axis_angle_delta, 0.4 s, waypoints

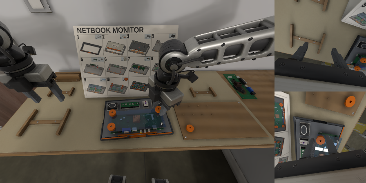R 355 -60 918, 0 0 -100, -85 -52 0, 32. L 339 326 964, 0 0 -100, 15 -99 0, 70. Base. Head 4 47. Camera 119 5 1256, 68 4 -73, 7 -100 0

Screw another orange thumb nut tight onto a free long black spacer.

right position: 0.0 0.0 0.0; rotation: 0.00 0.00 1.00 48.2
left position: 0.0 0.0 0.0
base: 0.0 0.0 0.0
